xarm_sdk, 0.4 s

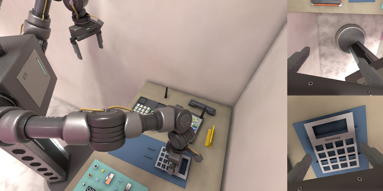R 677 -353 46, 0 0 -100, -58 -82 0, 110. L 376 70 394, 0 0 -100, -76 -65 0, 110. Base. Camera 495 -614 754, 12 69 -71, 98 -19 -1
right.set_servo_cartesian([676.7, -353.2, 45.8, -180.0, 0.0, -35.1])
right.set_gripper_position(850)
left.set_servo_cartesian([375.8, 70.4, 394.3, -179.9, 0.2, -49.3])
left.set_gripper_position(850)
base.move(0.0, 0.0, 0.0)

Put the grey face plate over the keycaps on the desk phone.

right.set_servo_cartesian([676.5, -352.7, 40.5, -180.0, -0.2, -35.2])
left.set_servo_cartesian([375.5, 70.3, 394.4, -179.9, 0.1, -49.3])
